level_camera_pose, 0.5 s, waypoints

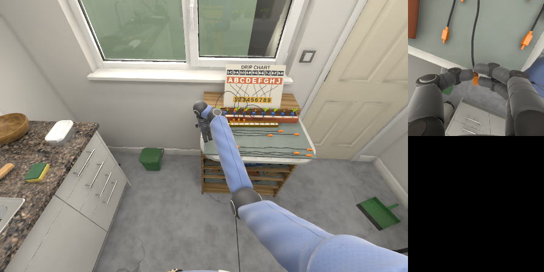R 15 813 762, 13 98 17, 23 13 -96, 2, tips 0 -15 159, 15 5 160, -15 15 160. Base. Camera 1712, 0 73 68, 100 0 0
R504703440513598517523513404002t500500500i500500500m500500500 B500500500

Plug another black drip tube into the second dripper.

R481698425530583547550528418000t500510494i500494497m500491496 B500500499
